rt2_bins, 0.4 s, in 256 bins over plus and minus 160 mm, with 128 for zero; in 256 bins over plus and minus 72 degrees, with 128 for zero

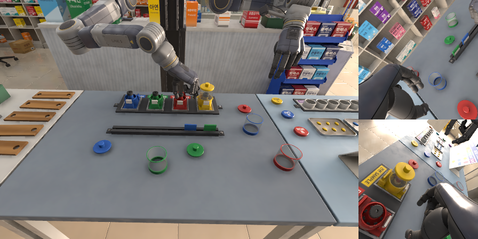R 431 69 105, -1 0 -100, 2 100 0, 35, tips 16 12 124, 15 81 126, 7 44 74, -10 40 66, -21 39 60. L 425 373 203, 0 0 -100, -93 36 0, 29, tips 15 -25 125, 23 -69 126, 6 -69 125, -10 -40 66, -21 -39 60. Base. Camera 982 36 445, -77 1 -64, 0 100 2

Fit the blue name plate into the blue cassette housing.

0 192 137 112 128 128 128 161 128 128 128 128 128 128 128 128 128 128 128 128 128 128 128 128 128 128 128 128 128 177 128 128 128 128 128 128 128 128 128 128 128 128 128 128 128 128 128 128
